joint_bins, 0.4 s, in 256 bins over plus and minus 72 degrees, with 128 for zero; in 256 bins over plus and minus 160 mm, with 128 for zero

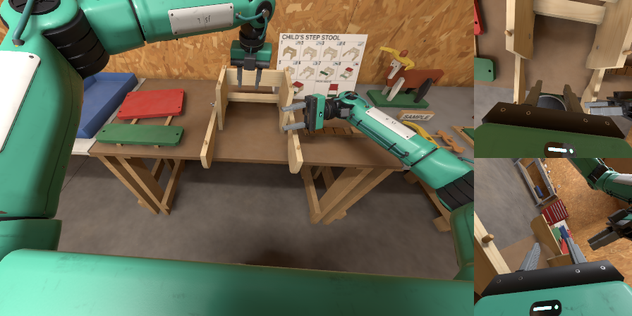R joints 63 45 -65 83 -28 71 25, 612 -133 169, -25 96 -12, 29 20 94, 55. L joints 110 11 -99 74 -80 87 58, 686 -1 249, 19 3 -98, -5 -100 -4, 45. Torso joints 602. Base. Camera 133 1 537, 63 4 -78, 6 -100 0

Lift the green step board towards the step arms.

128 128 128 128 128 128 128 128 130 148 121 150 113 126 97 163 128 128 128 128
